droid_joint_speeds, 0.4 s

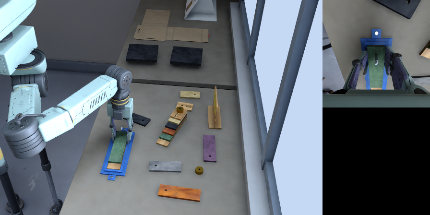R joints 70 98 -79 135 -76 92 -29, 558 -9 34, 0 0 -100, 100 8 0, 45. Torso joints 562. Base. Camera 885 -1007 971, -14 77 -62, 98 19 2

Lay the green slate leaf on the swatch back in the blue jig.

[0.01, -0.01, 0.00, 0.00, 0.00, 0.00, -0.01, 0.52, 0.000, 0.000, 0.000, 0.000]
